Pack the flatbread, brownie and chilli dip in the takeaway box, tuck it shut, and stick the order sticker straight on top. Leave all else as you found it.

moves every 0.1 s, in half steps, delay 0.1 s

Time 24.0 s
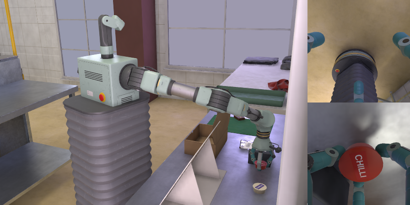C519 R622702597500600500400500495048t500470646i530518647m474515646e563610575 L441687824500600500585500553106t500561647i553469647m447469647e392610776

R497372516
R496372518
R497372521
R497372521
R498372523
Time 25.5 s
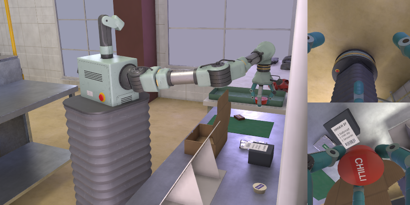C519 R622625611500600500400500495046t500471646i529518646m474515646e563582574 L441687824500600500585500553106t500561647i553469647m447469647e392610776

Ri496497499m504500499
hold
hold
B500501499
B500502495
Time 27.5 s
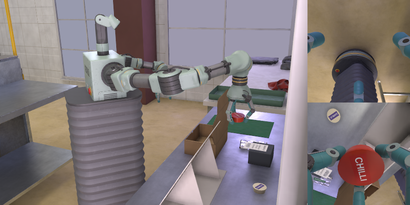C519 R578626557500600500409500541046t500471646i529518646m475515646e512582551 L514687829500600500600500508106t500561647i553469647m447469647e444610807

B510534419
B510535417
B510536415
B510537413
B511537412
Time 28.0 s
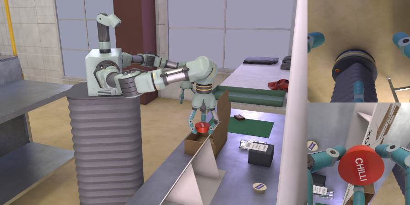C519 R538625535500600500425500566046t500471646i529518646m474515646e474582549 L558687814500600500598500478106t500561647i553469647m447469647e485610814

B511537411
B511537412
B510537412
B510537412
B510537413
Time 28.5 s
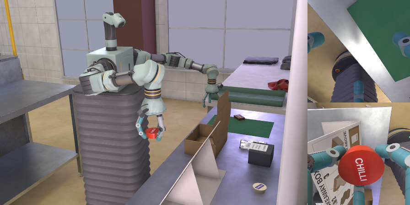C519 R490625526500600500450500587046t500471646i529518646m474515646e434582560 L599687783500600500585500448106t500561647i553469647m447469647e529610807

B511536415
B510535417
B509534419
B509533422
B509532425
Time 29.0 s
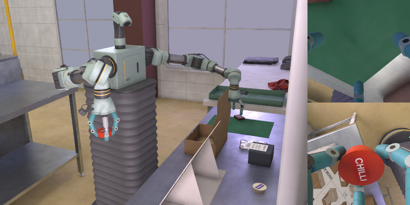C519 R444625533500600500479500598046t500471646i529518646m474515646e401582582 L626687745500600500565500424106t500561647i553469647m447469647e568610788

Rm505498499 B508531429
B508529433
B507527436
Rm503499499 B507525440
B506523445
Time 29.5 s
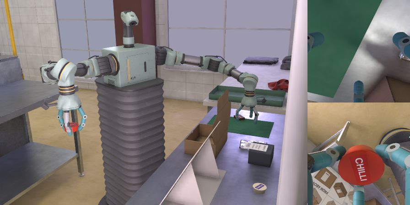C519 R410625548500600500504500600046t500471646i529518646m475515646e380582607 L639687708500600500544500410106t500561647i553469647m447469647e594610764

B505521451
B504519456
Rm504498499 B504517461
B504514466
B503512472
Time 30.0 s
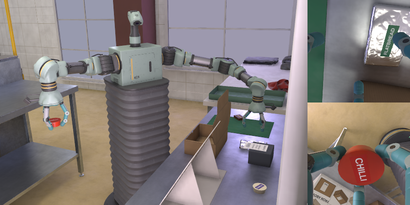C519 R390625563500600500521500598046t500471646i529518646m474515646e370582627 L642687682500600500529500404106t500561647i553469647m447469647e608610744

B502509478
B501507484
B501504490
hold
hold
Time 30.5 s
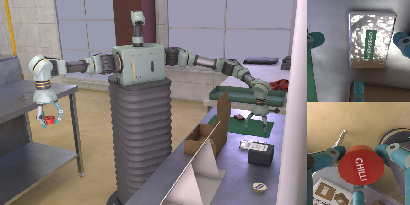C519 R383625569500600500527500596046t500471646i529518646m475515646e366582636 L642687672500600500523500403106t500561647i553469647m447469647e612610734

hold
L486510498t500508500i507496500m493496500
L474524494500502500500t500513500i511494500m489494500
L464538492500504500500
L462546491500504500500
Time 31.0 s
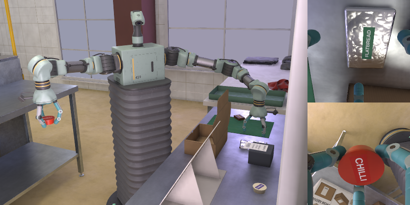C519 R382625569500600500527500596046t500471646i529518646m475515646e366582636 L639690671500600500522500402123t500570647i560465647m440465647e612611734

L462554491500504500500
L467558491
L474560494500502500500
L482558496
L491548500
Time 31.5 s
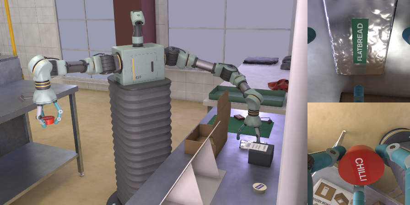C519 R382625569500600500527500596046t500471646i529518646m475515646e366582636 L632703669500600500520500402131t500574647i563464647m437464647e610618732

L496538503
L498522504
hold
hold
hold
Lt500494500i497502500m503502500
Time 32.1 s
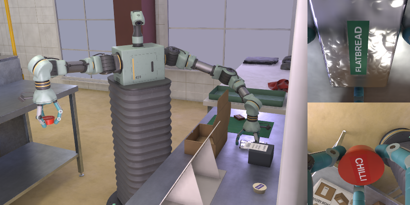C519 R382625569500600500527500596046t500471646i529518646m475515646e366582636 L631709669500600500520500402131t500574647i564463647m437464647e608622730

hold
Rt500502500m505499499 Li497502500
L501498503t500498500i497502500m503502500
Li497502500m503502500
Lt500499500i496502500m503502500
Rm504499499 Lt500498500m504502500
Lt500497500i496502500
Lt500497500i496502500m504502500
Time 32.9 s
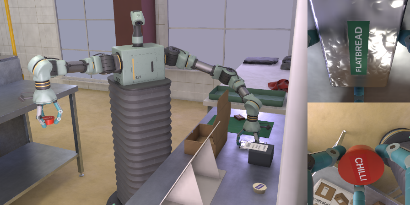C519 R382625569500600500527500596046t500471647i529518646m475515646e366582636 L631709669500600500520500402116t500566647i558467647m443467647e608622730

Lt500497500i500499500m500499500
Lt500499500i497502500m504502500
Lt500496501i492505501m508505501
Lt500495501i490506501m510506501
Lt500493501i489506501m510506501
Lt500493500
hold
Li491506501
hold
Lm510506501
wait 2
L499472502500496500500
L499444502500488500500
L498404504498480499500
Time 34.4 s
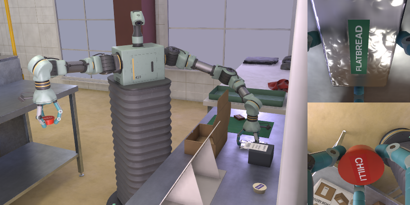C519 R382625569500600500527500596046t500471647i529518646m475515646e366582636 L631709669500600500520501402111t500564647i555469647m445469647e608622730

L497382507498476499500
L494366508500472500500
L492364507500470500500
L489364508500470500500
L489364510500472500500m508504501
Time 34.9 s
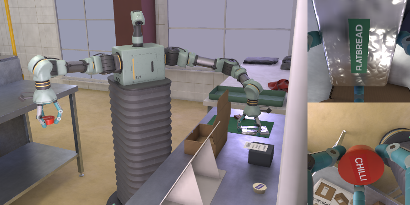C519 R382625569500600500527500596046t500471647i529518646m475515646e366582636 L630683669500600500538500408110t500564647i555469647m446469647e613609737

L485364513502472501500
L482366514501470503500
L477366516502470501500
L474366517500470500500
L472366518500472500500m507505500
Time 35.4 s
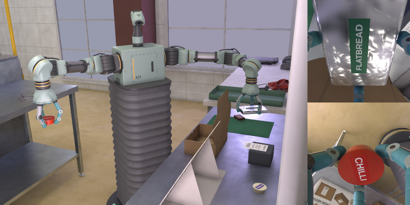C519 R383625569500600500527500596046t500471647i529518646m475515646e366582636 L627653672500600500559500419110t500564647i555469647m446469647e615595742

L467368518500472500500
L462370520502472501500
L459372520502470501500
L452376522500470500500
L445378523500470500500
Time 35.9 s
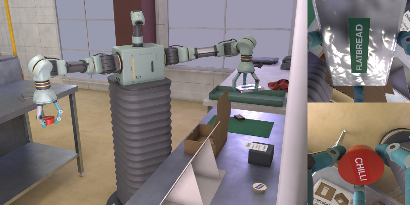C519 R383625569500600500527500596046t500471647i529518646m475515646e366582636 L619624676500600500575500434110t500564647i555469647m446470647e615582744

L433384524500472500500
L423392523502472501500t500493501i493506501e483428499
L406414522502472501500e483434494
L390440517502470501500e484448488
L385488505500470500500e495490473
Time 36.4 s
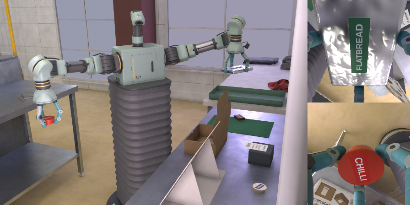C519 R383625569500600500527500596046t500471647i529518646m475515646e366582636 L604599680501600500588499453110t500564647i555469647m446470647e612568745

L390536494499470502500e503524457
L405576486499472502500
L423600481501472503500
L437614479499472502500
L449620478499470502500
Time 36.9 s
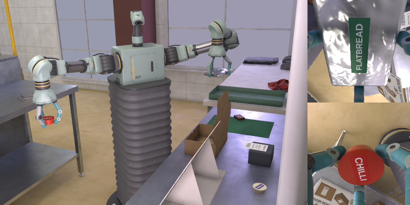C519 R382626569500600500527500596046t500471647i529518646m475515646e366582636 L580607679501600500597499475110t500564647i555469647m446470647e612572737

L457622479499470502500
L463624480499470502500
L469626481499472502500
L474626481499474502500
Rt500503499m503498499 L479628483499482502500
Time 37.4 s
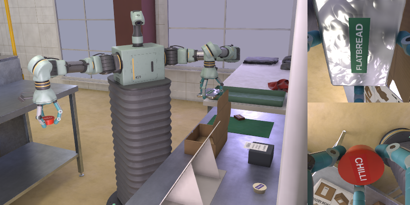C519 R382625569500600500527500596046t500471647i529518646m475515646e366582636 L570635673500600500600500498110t500564647i555469647m446470647e612591727

L483628485
L487630490
L491628491498500499500
L494620495
L496602498
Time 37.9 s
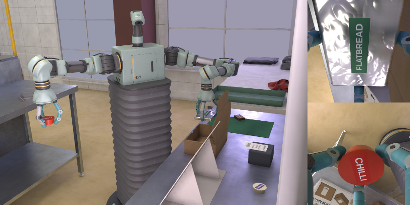C519 R382625569500600500527500596046t500471647i529518646m475515646e366582636 L566665669500600501600500506110t500564647i555469647m446470647e610610725

L499564502
L501528503
hold
hold
hold
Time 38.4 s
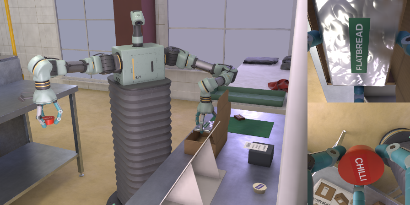C519 R382625569500600500527500596046t500471647i529518646m475515646e366582636 L566680669500600500600500506110t500564647i555469647m446470647e608618725

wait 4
L504528502
L505562498
L505592498
L504596497i492506500m506505500
L503590499
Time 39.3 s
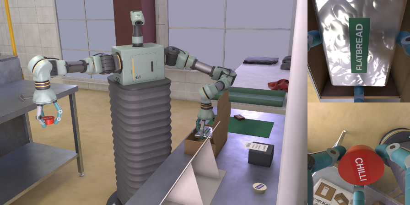C519 R382625569500600500527500596046t500471647i529518646m475515646e366582636 L567691668500600500600500506110t500564647i555469647m446470647e607623726

Ri496497499m504499498 L502578501
L502562501
L501548503
L501528503
hold
